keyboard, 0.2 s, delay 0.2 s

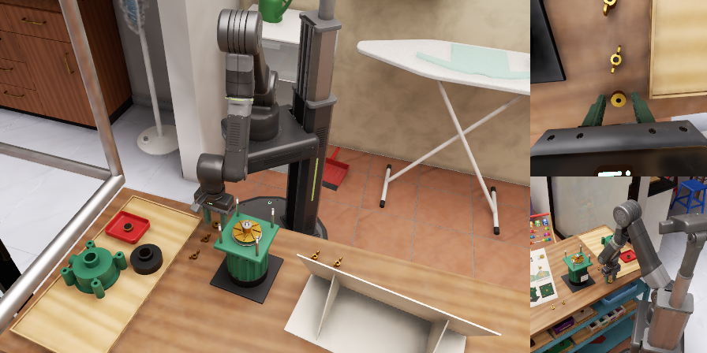R -135 1019 902, 0 100 0, -92 0 39, 44. Base. Camera 1037, 1 67 74, 100 -2 0

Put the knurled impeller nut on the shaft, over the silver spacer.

> d1 x40
